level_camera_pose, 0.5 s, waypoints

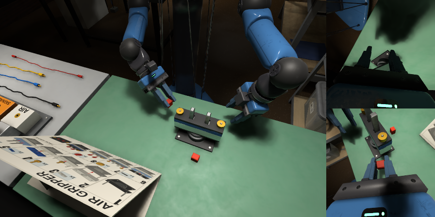R -19 485 395, 54 66 -53, -70 0 -72, 23. L 206 508 347, -30 94 17, 7 20 -98, 50. Base. Camera 1433, -7 80 60, 100 8 0
R495621349554566447430500428023 L551627337470594517507520402050 B500500500

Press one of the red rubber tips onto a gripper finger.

R509601336566566463451500413014
